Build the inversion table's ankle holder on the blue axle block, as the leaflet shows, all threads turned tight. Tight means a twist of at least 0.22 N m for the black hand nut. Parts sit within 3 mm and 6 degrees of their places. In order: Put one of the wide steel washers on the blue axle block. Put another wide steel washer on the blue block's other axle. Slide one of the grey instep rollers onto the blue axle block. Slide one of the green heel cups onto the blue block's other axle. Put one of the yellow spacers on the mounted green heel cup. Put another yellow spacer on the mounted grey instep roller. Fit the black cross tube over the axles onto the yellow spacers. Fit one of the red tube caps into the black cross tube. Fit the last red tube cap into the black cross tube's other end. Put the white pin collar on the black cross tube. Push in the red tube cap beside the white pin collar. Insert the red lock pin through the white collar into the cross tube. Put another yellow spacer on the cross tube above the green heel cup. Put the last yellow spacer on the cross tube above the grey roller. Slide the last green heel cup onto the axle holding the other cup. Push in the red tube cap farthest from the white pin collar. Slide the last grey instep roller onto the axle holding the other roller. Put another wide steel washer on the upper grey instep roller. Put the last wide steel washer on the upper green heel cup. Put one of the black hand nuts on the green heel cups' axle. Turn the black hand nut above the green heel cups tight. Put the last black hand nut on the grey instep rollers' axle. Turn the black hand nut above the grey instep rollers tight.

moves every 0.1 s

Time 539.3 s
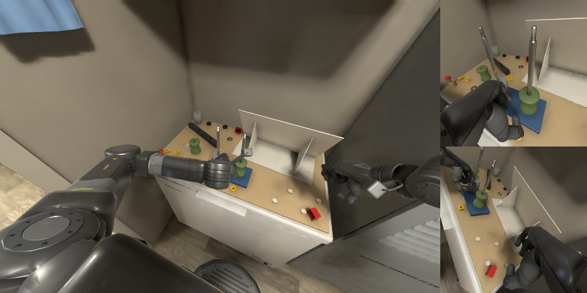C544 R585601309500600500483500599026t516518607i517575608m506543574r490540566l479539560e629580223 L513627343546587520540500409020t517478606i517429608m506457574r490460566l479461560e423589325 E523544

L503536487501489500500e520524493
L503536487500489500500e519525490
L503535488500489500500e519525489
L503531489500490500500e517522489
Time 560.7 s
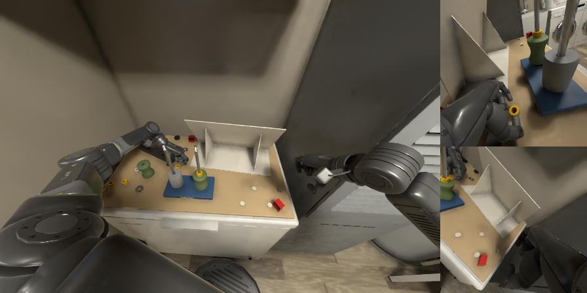C544 R566602316500600500483500599026t516518607i517575608m506543574r490540566l479539560e622585241 L444652368505593463401500489020t517478607i517428608m506456574r490460566l478461559e403585315 E523544

L500512499
L500506498
L501501498
hold
hold
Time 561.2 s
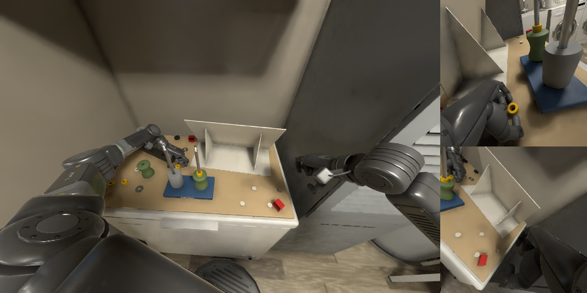C544 R566602316500600500483500599026t516518607i517575608m506543574r490540566l479539560e622585241 L444655368505593463401500489020t517478607i517428608m506456574r490460566l478461559e404586315 E523544

Lt500497500i500503500
Lt501495500i501505500
Li501505500
Li501505500
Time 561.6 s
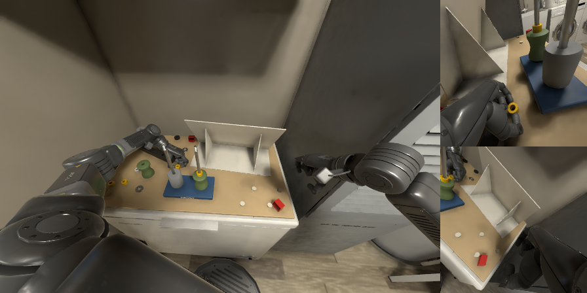C544 R566602316500600500483500599026t516518607i517575608m506543574r490540566l479539560e622585241 L444655368505593463401500489013t517473607i518433608m506456574r490460566l478461559e404586315 E523544

Li500505500
Lt500498500i500505500
Lt500497500i500505500
Lt500499499i500502499
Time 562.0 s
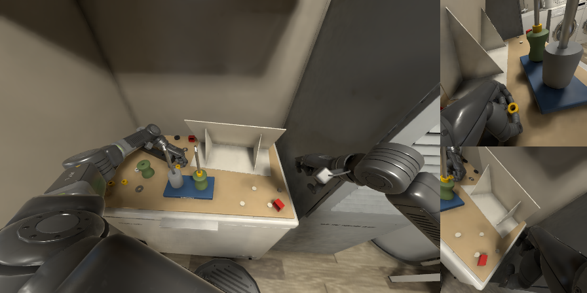C544 R566602316500600500483500599026t516518607i517575608m506543574r490540566l479539560e622585241 L444655368505593463401500489010t517472607i518438609m506456574r490460566l478461559e404586315 E523544

Lt500496498i501505497m500500498r500500498l501499498
Lt501492496i502508495m500500497r500500497
Lm500500497l501499497
Lt501491496i502510495m500500497r500500497
